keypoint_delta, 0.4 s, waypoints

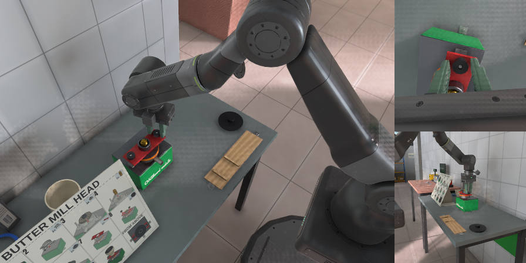R -104 722 573, 0 100 0, 94 0 -33, 31. Base. Camera 868, 2 78 62, 100 -3 0

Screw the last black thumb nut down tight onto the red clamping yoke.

R500500499497500488502500513 B500500500
